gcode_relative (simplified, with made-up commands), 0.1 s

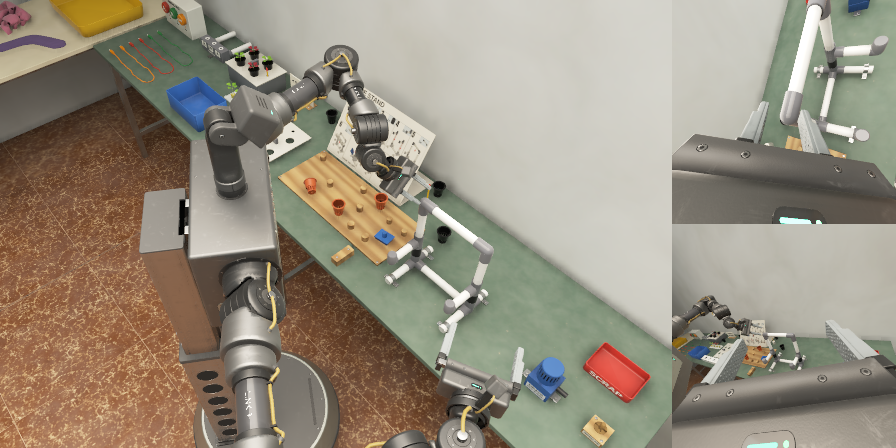R 479 -428 1411, 51 85 -11, 85 -52 -7, 110. L 562 210 1119, 72 -17 -67, -66 -47 -59, 42. Base. Camera 149 -856 2294, 10 64 -76, 99 -15 0

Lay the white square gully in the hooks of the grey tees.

T2 G91 G1 X-9.1 Y24.5 Z-5.6 A-2.1 B-0.9 C3.3 S42.3
